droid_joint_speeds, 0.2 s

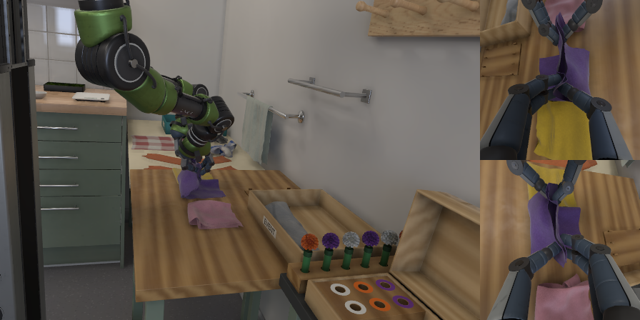R joints -41 7 68 39 -80 14, 369 176 92, 24 59 -77, 96 0 29, 0, tips 0 -5 143, 12 7 146, -12 7 145. L joints 31 -4 81 10 -111 -49, 363 268 92, 27 -57 -77, -94 1 -34, 0, tips 0 5 142, 12 -7 145, -12 -6 145. Torso joints 818. Camera 199 -919 455, 25 93 -28, 97 -23 10

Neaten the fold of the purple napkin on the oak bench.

[0.10, 0.28, -0.56, 0.02, 0.16, -0.26, 1.00, 0.000, 0.000, 0.000, 0.000, 0.000, 0.000, 0.000, 0.000, 0.000, -0.13, 0.35, -0.57, -0.01, 0.08, 0.15, 1.00, 0.000, 0.000, 0.000, 0.000, 0.000, 0.000, 0.000, 0.000, 0.000, 0.000]
